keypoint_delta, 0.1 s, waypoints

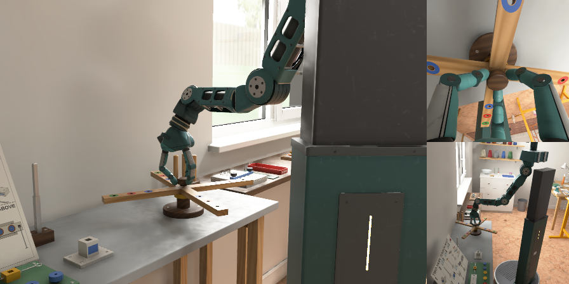R -86 310 1231, 16 99 -2, 98 -15 15, 33, tips 0 -25 151, 21 12 151, -21 12 152. Base. Camera 412, 0 16 99, 100 -1 0

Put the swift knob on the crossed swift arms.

R504500509507498506473503458t500507498i492493497m509493495 B500500500
